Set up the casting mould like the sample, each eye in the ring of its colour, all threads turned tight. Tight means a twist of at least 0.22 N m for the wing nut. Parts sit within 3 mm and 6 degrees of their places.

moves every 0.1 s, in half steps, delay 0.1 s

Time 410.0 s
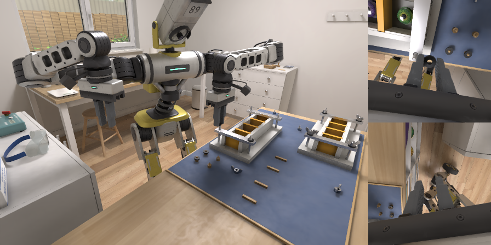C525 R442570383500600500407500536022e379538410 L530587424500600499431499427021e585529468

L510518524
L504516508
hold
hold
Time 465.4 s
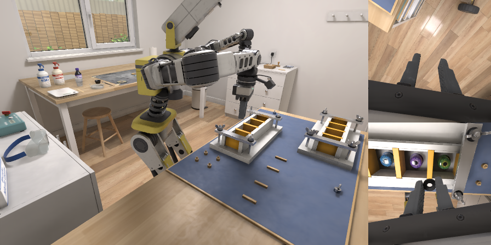C525 R556585437500600499460499408020e507529379 L580570559500600500405500531032e543539611

B500500584
B500500582
B500500580
B500500577
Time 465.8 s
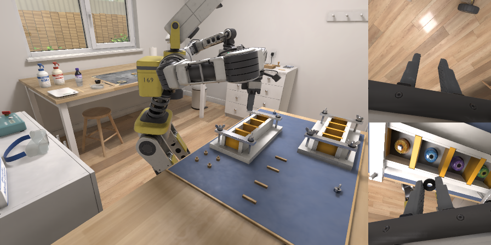C525 R568585458500600499484499401020e536529391 L562570583500600500400500506032e513539624

B500500573
B500500569
L502500500 B500500564
B500500558
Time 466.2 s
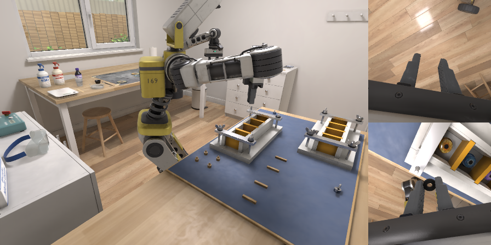C525 R575585479500600499506499400020e558529406 L542570599500600500401500485032e485539629

B500500552
R500500498502500500500 B500500547
L500500498 B500500540
B500500533
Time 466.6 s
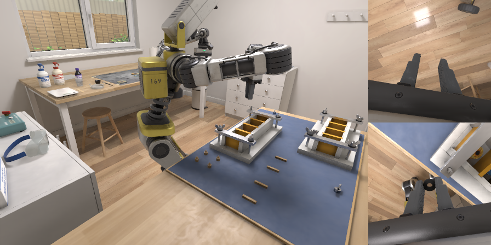C525 R577585494500600500521500402020e571529420 L526570608500600500405500470032e464539629

B500500526
L502500500 B500500518
B500500511
R500500498
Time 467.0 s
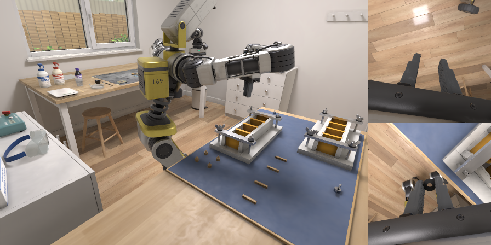C525 R577585501500600500527500404020e577529428 L519570611500600500407500464032e453539628

hold
hold
hold
R500502486500514500500
